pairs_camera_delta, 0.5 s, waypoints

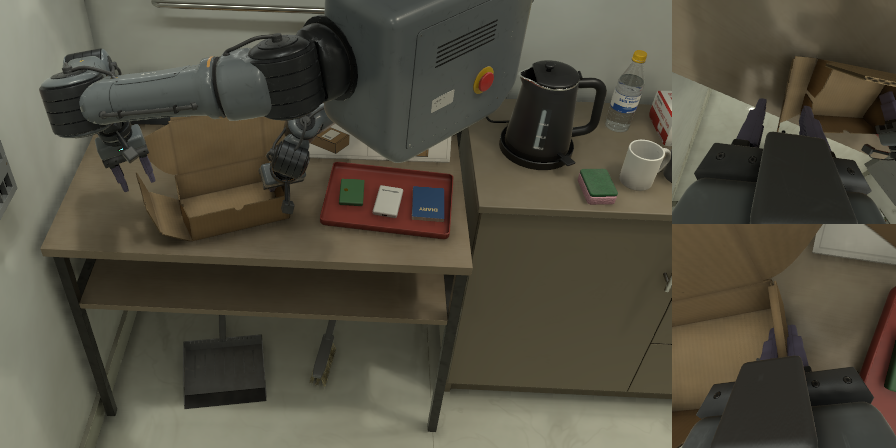R -143 -95 1807, -22 20 95, 94 -23 27, 13. L -433 -97 1651, 14 68 72, 92 -35 15, 49. Base. Camera 1202, 2 -73 -68

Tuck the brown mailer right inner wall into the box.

R: position x=-27 y=+4 z=-7 rotation rx=+0.0 ry=-3.9 rz=-3.6 grip=-13 | L: position x=-15 y=+22 z=-25 rotation rx=+0.2 ry=-3.8 rz=-3.4 | base forward=-13 left=+13 turn_left=-5.1
